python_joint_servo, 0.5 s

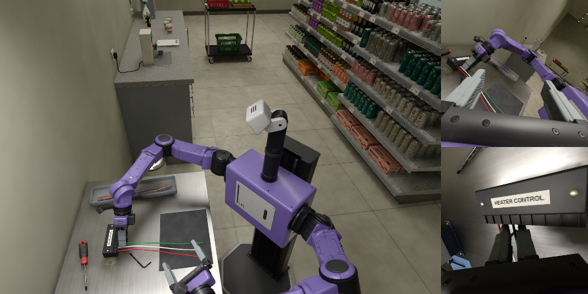R joints 100 69 85 100 78 77 46, 577 -287 48, 36 33 -87, -51 -71 -48, 14. L joints 129 36 50 83 56 -84 129, 513 30 271, -26 -96 -7, -89 21 40, 94. Torso joints 619. Base. Camera 741 411 1044, -55 -55 -63, -71 70 2
right.servo_j([1.746, 1.196, 1.489, 1.750, 1.365, 1.344, 0.808])
right.gripper.move(0.014)
left.servo_j([2.244, 0.621, 0.876, 1.453, 0.970, -1.459, 2.252])
left.gripper.move(0.094)
torso.move(0.619)
base.move(0.000, 0.000, 0.000)

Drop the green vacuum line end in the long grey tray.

right.gripper.move(0.000)
